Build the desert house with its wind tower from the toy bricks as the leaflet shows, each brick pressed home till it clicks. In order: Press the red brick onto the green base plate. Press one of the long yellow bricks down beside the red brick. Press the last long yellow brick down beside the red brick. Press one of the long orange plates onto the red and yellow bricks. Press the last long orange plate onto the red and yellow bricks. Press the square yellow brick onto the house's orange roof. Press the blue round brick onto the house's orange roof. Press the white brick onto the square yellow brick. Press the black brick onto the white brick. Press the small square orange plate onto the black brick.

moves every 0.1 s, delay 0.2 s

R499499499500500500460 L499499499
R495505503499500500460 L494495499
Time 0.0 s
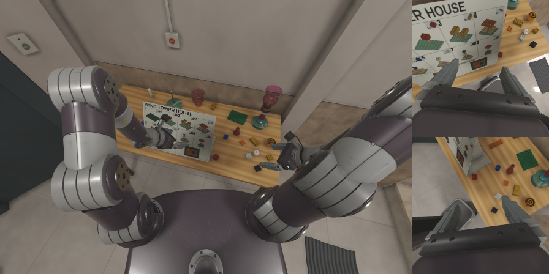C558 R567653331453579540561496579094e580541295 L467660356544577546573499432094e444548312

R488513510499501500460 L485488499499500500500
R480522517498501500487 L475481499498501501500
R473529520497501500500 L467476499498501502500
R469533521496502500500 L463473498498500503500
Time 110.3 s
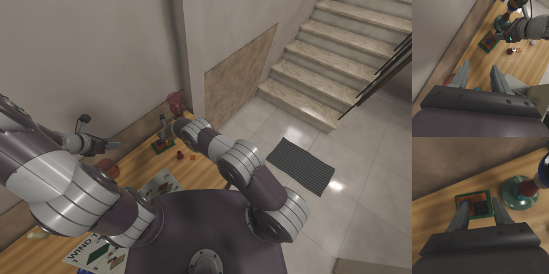C558 R441693385466582545580500560052e495596322 L402645341520584551593500463048e423540287

R528493495502484499500
R531502493502483498500
R533508492501483498500
R534512490500483499500
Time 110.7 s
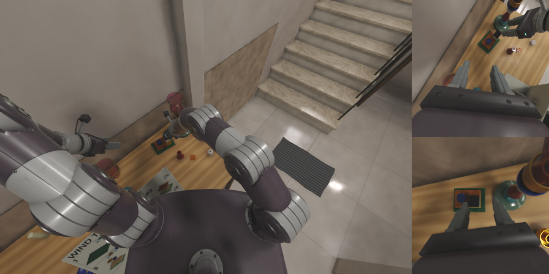C558 R451689384458582540565496576052e502587326 L402645341520584551593500463048e423540287

R533513488499483500500
R533513486499482500500
R531514483499482500500
R529515481499483500500
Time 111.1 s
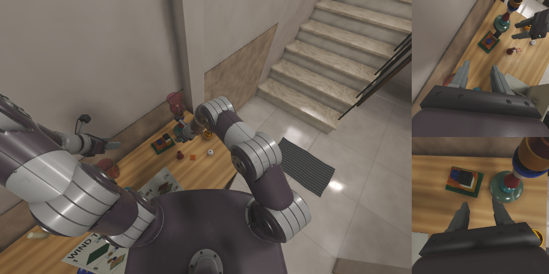C558 R466695379450582527542496590052e512587333 L402645341520584551593500463048e423540287

R525515478499483500500
R519516475498483500500
R512517473498484501500
R506517472498485501500
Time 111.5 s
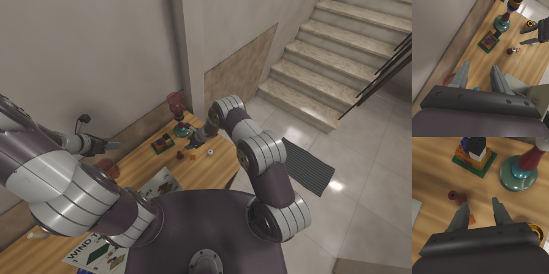C558 R476702370445583512517497598052e519590337 L402645341520584551593500463048e423540287

R503514476498487501500
R502510482499490500500
R501505490499495500500
hold
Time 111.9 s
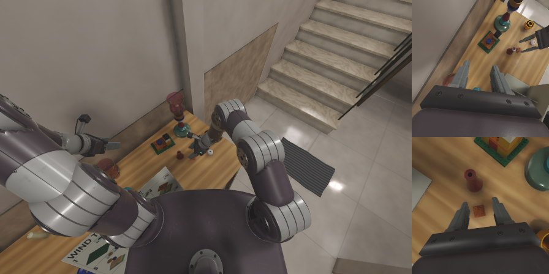C558 R478708360443582499497500600052e520596338 L402645341520584551593500463048e423540287

hold
R501499499
R501500499
R502506499
R504513498501500501500
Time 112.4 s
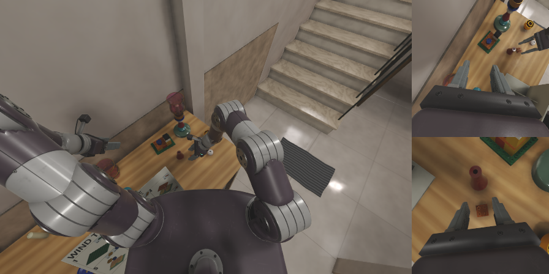C558 R478709359443582498496501600052e520596338 L402645341520584551593500463048e423540287

R503515498
R502513499
R501508500
R501503499
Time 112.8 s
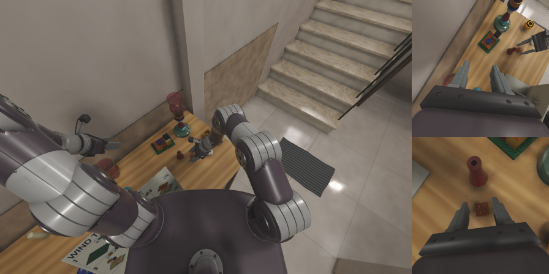C558 R478715359442582498496500600052e520602338 L402645341520584551593500463048e423540287

hold
hold
hold
R500500500500500500466
hold
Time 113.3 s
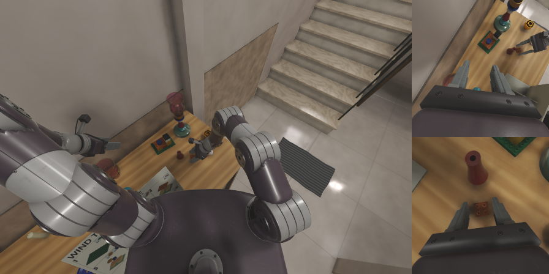C558 R478716359442582498496500600052e520603339 L402645341520584551593500463048e423540287

R501499499
hold
hold
hold
